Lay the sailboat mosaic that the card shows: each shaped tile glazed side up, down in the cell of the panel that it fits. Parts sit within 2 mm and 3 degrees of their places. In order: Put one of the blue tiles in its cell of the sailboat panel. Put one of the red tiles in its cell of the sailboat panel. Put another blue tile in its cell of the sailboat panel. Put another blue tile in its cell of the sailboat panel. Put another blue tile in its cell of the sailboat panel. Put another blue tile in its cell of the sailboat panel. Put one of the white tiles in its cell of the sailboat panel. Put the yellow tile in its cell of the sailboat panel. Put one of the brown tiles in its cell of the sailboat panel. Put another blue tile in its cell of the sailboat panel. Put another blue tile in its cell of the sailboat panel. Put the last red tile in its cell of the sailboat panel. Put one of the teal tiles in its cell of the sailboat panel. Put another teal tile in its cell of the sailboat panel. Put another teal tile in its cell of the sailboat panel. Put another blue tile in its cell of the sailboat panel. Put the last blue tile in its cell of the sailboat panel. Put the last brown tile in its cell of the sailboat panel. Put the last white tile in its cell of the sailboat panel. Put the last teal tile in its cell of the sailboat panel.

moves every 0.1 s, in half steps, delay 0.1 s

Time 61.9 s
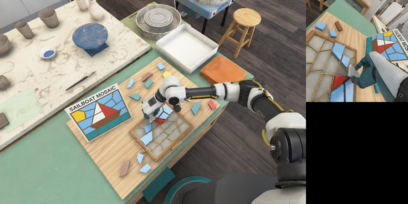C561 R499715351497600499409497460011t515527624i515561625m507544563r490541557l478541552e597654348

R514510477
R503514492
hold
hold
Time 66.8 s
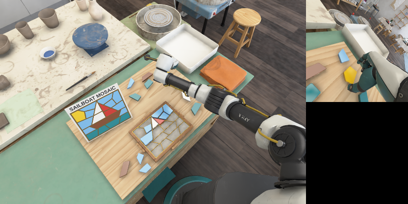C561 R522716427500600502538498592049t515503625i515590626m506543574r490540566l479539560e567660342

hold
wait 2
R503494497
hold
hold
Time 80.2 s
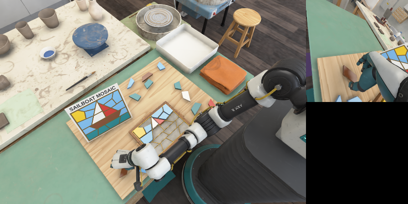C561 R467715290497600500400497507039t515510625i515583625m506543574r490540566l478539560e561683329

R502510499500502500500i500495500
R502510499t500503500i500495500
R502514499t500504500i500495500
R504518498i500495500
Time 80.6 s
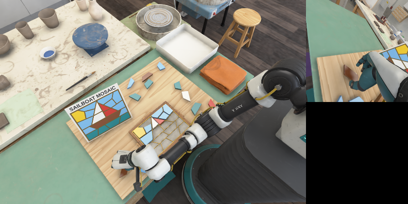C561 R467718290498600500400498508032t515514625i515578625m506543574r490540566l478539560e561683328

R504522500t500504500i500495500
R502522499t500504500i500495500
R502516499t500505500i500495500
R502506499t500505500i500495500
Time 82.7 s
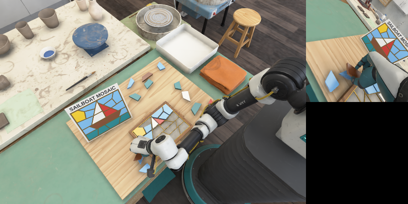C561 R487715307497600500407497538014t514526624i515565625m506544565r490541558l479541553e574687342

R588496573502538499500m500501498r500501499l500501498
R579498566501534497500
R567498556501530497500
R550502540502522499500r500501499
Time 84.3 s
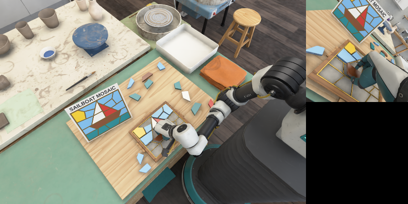C561 R510717327498600502427497568014t515526624i515565625m506545563r490542556l478542551e591686359

hold
R498510496500502500500
R496520495500504500500
hold
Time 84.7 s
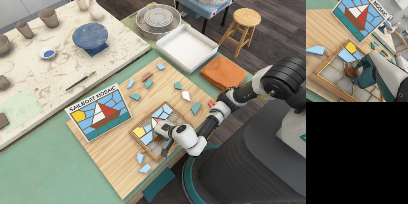C561 R510719327499600502427498568014t515526624i515565625m506545563r490542556l478542551e591687359

R499502498
hold
Rt503516496
hold
R501498497t502508498i501492498
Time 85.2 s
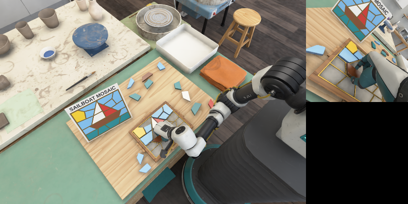C561 R510721327499600502428498569014t515526624i515565625m506545563r490542556l478542551e591687358

Rt499500500i500499500
Rt499498500i500502500
Rt499496500i500504500
R501494497t500491500i500512500m500499503r500499502l500499501
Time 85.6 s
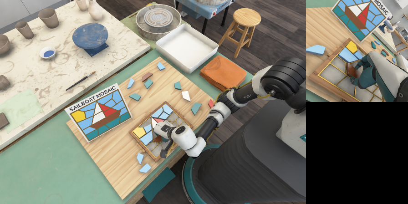C561 R510721327498600502428497569017t515524625i515566626m506545563r490542556l478542551e591687358

R501488497t500491500i500512500m500499506r500497503l501497503
R499478498t500495500i500508500r500498506l501498505
R499472498m500500506r500499504
R487472486500496500500m500500506r500500503l500500502
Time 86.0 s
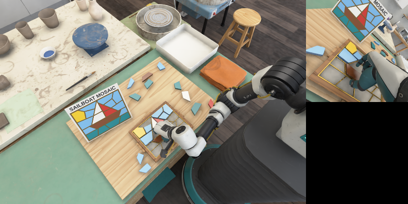C561 R510719327498600502428497569030t515515625i515578626m506543568r490540559l479539554e590687358

R468480466500488500500r500500502l500500503
R442490440500478500500m500500503r500500502
R422498420500470500500r500500502l500500503
R416500416500470500500r500500502
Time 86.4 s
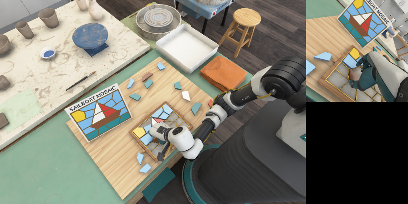C561 R503715321498600502422498563030t515516625i515578626m506543573r490540563l478539557e585688352

R424500424500472500500r500500502
R440500441499478503500r500500502l501500501
R459500459499484503500
R479498476499490503500
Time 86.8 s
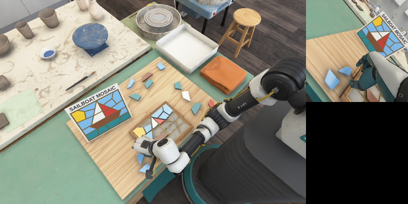C561 R487715305498600502411498546030t515516625i515578626m506543574r490540566l478539559e575688337

R493496490
hold
R502498499500500500500
hold
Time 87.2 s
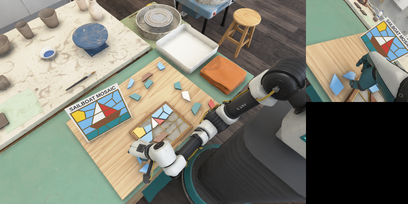C561 R484716302497600501409497542030t515516625i515578626m506543574r490540566l479539560e573688335

R502500499t501505500i500494500
R503516501
R503534503t500505500i500494500
R503538503t500505500i500494500
R503528501t500505500i500494500
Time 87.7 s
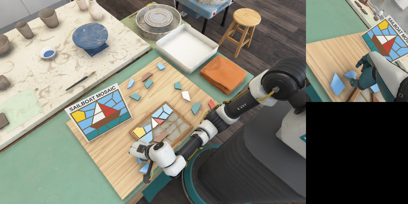C561 R484720302498600501409498542023t515520625i515573626m506543574r490540566l479539560e574688335

R504516498t500505500i500494500
R504508498t500505500i500493500
Rt500505500i500498500
Rt500503499i500495499
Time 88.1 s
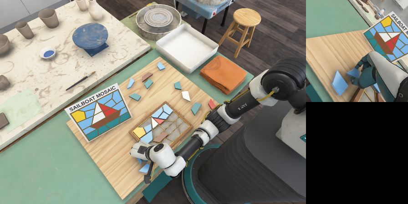C561 R484724303498600501409497542015t515525625i515567626m506543574r490540566l479539560e575688335

Rt500508498i501490497m500500498r500500498l500500498
Rt501513496i502484495m500500497r500500497
Rt501515496i502484495m500500497l501500497
R502494499t501515496m500500497r500500497
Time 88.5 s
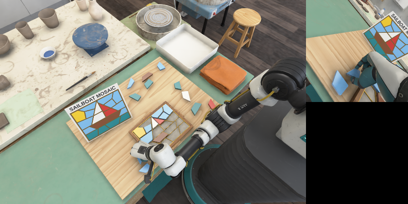C561 R484724303498600501409497542014t515526624i515565626m506544572r490540565l479539558e575688335

R502486499m500500497r500500497l501500497
R499474498m500500497r500500497
R499464498t501515496m500500497r500500497l500500498
R505460502500502500500m500500497r500500497l500500498
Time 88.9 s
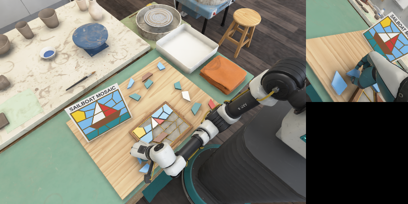C561 R484722303498600501409497542013t515526624i515565625m507544569r490540561l480539555e575688335

R527466523500508500500
R554474549500514500500i503484495m500500497r500501498l500501498
R580486575500522500500
R595492590500526500500
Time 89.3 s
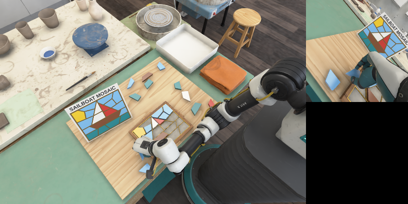C561 R489716308497600501412497547013t515526624i515565625m507544565r491540558l479540553e577688341

R602496596502528499500m500501498r499501499l500501499
R604496597502530499500
R606498594502530499500
R604498590501528497500r500501499l500501499
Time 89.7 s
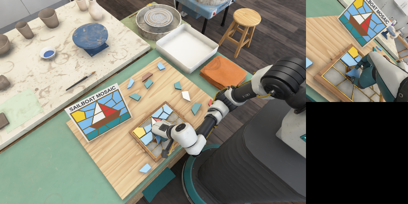C561 R510715328497600501423497564014t515526624i516565626m507545563r490541557l479541552e590685363

R593498580499524498500
R578498565500520500500
R559500547502516499500r500502499
R539504529501512497500
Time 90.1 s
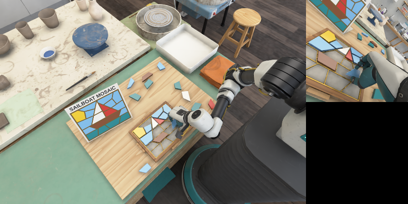C561 R529715345497600501435497576014t515526624i516565626m507545562r490542556l478542551e601672384

R518510512
R507514501
hold
R500502496
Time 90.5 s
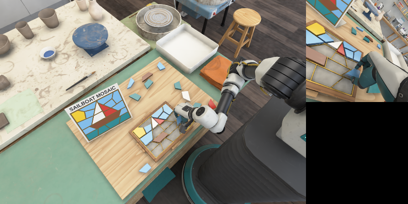C561 R535717350499600502439498579014t515526624i516565625m507545562r490543555l478542551e605669388

hold
hold
hold
R501508497
R501518497501498502500
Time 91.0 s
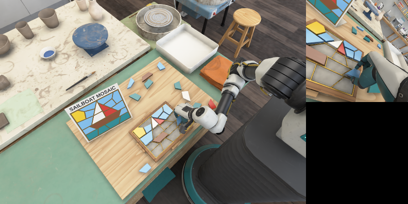C561 R535718350499600502439498579014t515526624i516565626m507545562r490543555l478542551e605669388

R501514497
hold
hold
Rt501511497i501488497
R498500496t500504499i500496499
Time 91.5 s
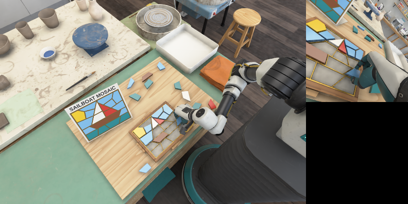C561 R535721350498600502439497579014t515526624i516565625m507545562r490543555l478542551e607670386

Rt500499500i500501500
R500496496t500497500i501503500
R501490497t500495500i501505500
R501482497t500489500i500512500m500499505r500498504l500498504
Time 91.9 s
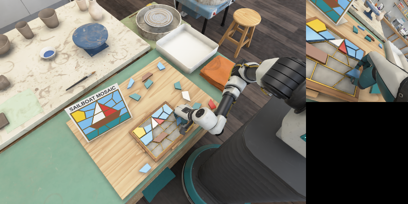C561 R534721350498600502439497579017t515524624i515567626m507545562r490543555l478542551e607670386

R501474497t500493500i499510500m500499506l500499503
R499472492i499506500m500501507r500498507l501498506
R482476473m500500506l500499503
R465484448m499500505r500500502l500500503
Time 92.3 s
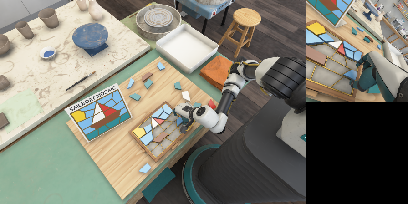C561 R535716350498600502439497579030t515516624i515578626m507544568r490541560l478540554e605668388

R447492423502498499500m499499504r500500502l500500502
R435498404502496499500r500500502
R428500398500496500500m500500501
R428500398r500500502l501500501
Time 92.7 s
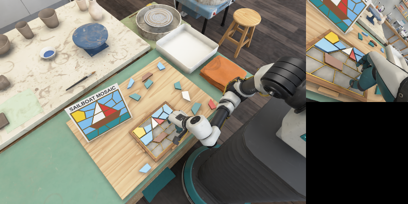C561 R524715335498600502438497578030t515516624i515578626m506543574r490541564l478540558e600684365

R428500398500496500500
R428500398r500499501l500500501
R428500398500496500500
R429498400
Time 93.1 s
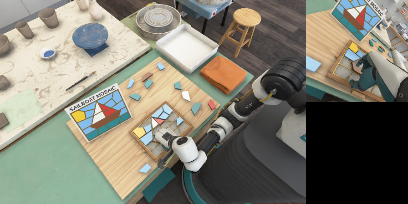C561 R509715314499600502436497577030t515516624i515578626m506544574r490541566l479540559e589691337

R438498411499496503500
R446498425
R462498447
R477498466
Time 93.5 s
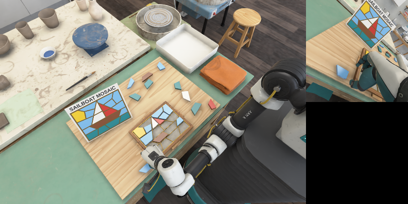C561 R495716295498600502434497575030t515516624i515578626m506544574r490540566l478540559e578688317

R490498482
hold
hold
hold
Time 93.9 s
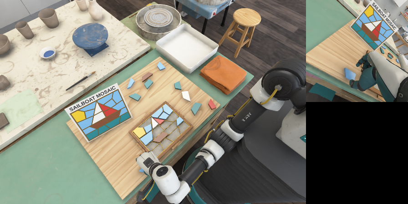C561 R491716290498600502434497575030t515516624i515578626m506544574r490540566l478540559e575686313

hold
hold
R504496500
R505496502
hold
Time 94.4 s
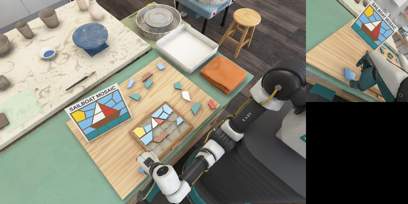C561 R492716290498600502434497575030t515516624i515578626m506544574r490540566l478540559e575686313

hold
hold
R501518497500498500500t500505500i500494500
R500536496500496500500
R501538497t500505500i500494500
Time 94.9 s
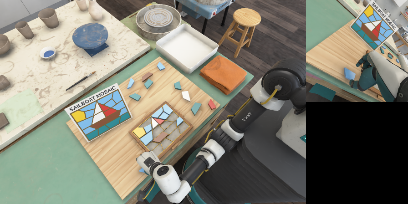C561 R492717290498600502434497575029t515516624i515577626m506544574r490540566l478540559e576687313

R501528497t500504500i500494500
R502516499500500500500t500504500i500494500
R502508499t500504500i500493500
Rt500504500i500493500
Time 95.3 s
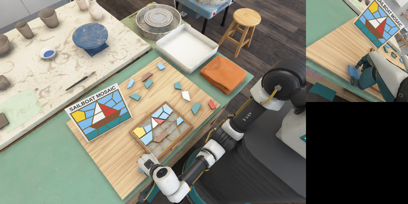C561 R492724290498600502433497574019t515522624i515569626m506544574r490540566l478540559e577687314

R502498499t500504500i500493500
Rt500502500i500495499
Rt500507498i501491497m500500499r500500499l501500499
Rt501513497i502486495m500500497r500500497l501500497
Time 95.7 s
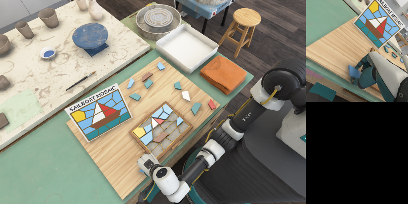C561 R491724290498600502433497574016t515524625i515565627m506544574r490540566l478540559e577687314

R502494499t501516496i502485495
R502484499t501517496m500500497r500500497
R502474499i502486496m500500497r500500497l500500498
R502464499m500500497l500500498
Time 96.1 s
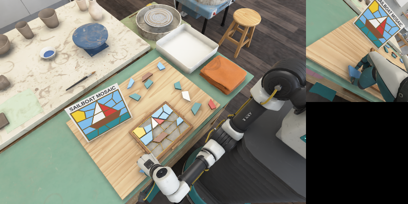C561 R491724290498600502433498574014t515524624i515563625m506544571r490540563l479540556e577687314

R503460501500496500500m500500497r500500497l500501498
R503466507500476500500
R502476514502454499500m500500497r500501497l500501498
R502486519500430500500
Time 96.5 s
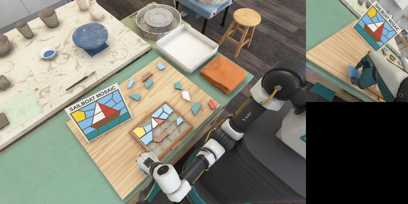C561 R491717291498600502428498569014t515525624i515564626m506544568r490540560l479540554e577687315

R501492517498412501500
R504494514498404501500m500500497r499501499l500501498
R503494507500404500500
R505494502500404500500
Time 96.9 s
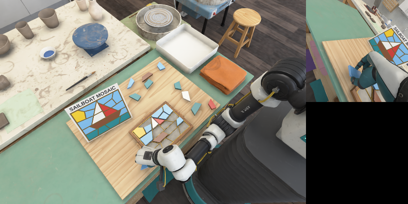C561 R491715294498600501401498517014t515525624i515564626m506544565r490541557l478541552e580690334

R504494500498404501500t502515496m500501499r500501499
R507496501498406501500
R508496503497408499500
R509496507497410499500
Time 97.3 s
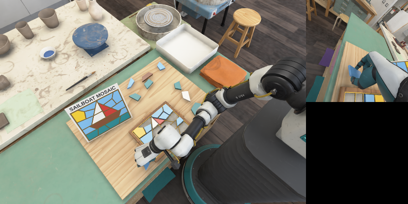C561 R492715295497600500413497450014t515525624i515564626m506545563r490542556l478542551e573683359

R511496511497412499500
R512498517499416498500
R510496519499418498500
R511496526499420498500
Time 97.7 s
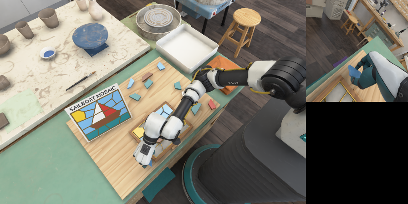C561 R494715297498600498461498408015t515525624i515564626m506545563r490542556l478542551e560667377

R512496532499420498500
R512496543499418498500
R512496549499416498500
R513496551499424498500
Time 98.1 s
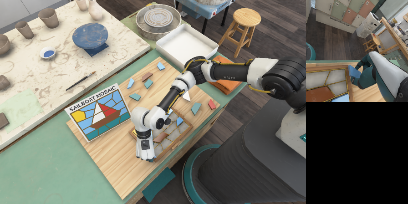C561 R497715304499600498519498402015t515525624i515564626m506545563r490542556l478542551e550657379

R512496549499436498500
R509500542501452497500
R507506532501466497500
R504510515501482497500
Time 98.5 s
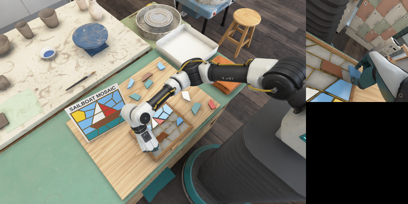C561 R499715314501600497562497421015t515525624i515564626m506545563r490542556l478542551e546656376

R502512506
hold
R502500499
hold
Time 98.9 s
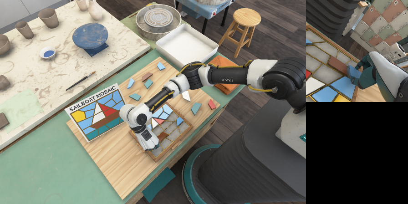C561 R499718317502600497568497426015t515525624i515564626m506545563r490542556l478542551e546658373

hold
R502502499503500501500t500511498i502488497r500501500
R501506497t500504499i501496499
R501504497t500499500i500501500r500499500
Rt500497500i499503500r500499500
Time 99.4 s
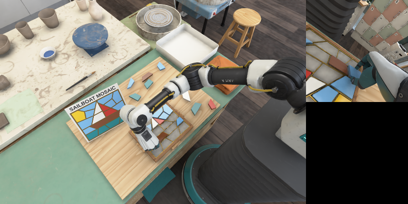C561 R499719317502600499568498426015t515525624i515564626m506545563r490543556l478542551e547660372

R500492500t500495500i499505500
R500486500i500503500
R502480499t500499500i500505500m500500502r500499502l500499501
R502476499500502500500t500502500i500503499m500499507r500498503l501497503
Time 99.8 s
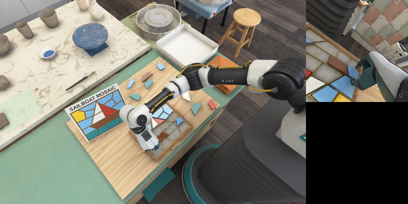C561 R499718317502600499568498426022t515520624i514569626m506545563r490542556l478542551e546659373

R496466502501514502500i500502499m500498507r500499506l501498505
R489456505501524502500m500499508l500499503
R485454506503530501500i500499500m500500505r500500503l500500502
R485456504503532501500m500500502r500500502l500500502
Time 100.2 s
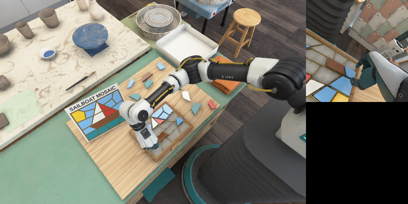C561 R498711317501600499561499421021t515522624i515572625m506543570r490540562l479539555e545652378

R488464503501526502500m500500502r500500502
R494476501500518500500r500500502
R497486499500510500500r500500502l500500502
Rr500500502
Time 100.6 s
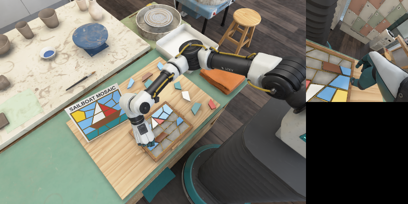C561 R495705318500600500545500411020t515522624i515571625m506543573r490540564l478539557e543639385

hold
R502498499l501500501
hold
B497500500
B487500500
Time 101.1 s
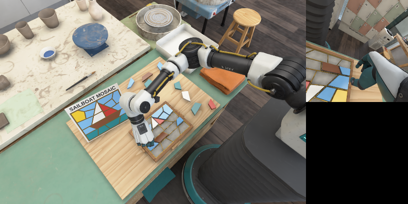C561 R495704318500600500544500410020t515522624i515571625m506543574r490540566l479539559e542638386

B472501500
B459501499
B450502498
B443502499
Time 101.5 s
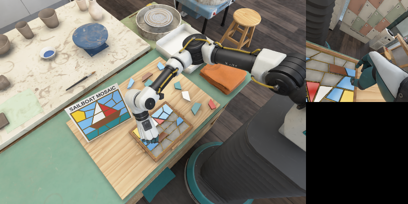C561 R502705325501600501544500410020t515522624i515571625m506543574r490540566l479539559e551636394

B441502499
B442502499
B449501499
B458501499
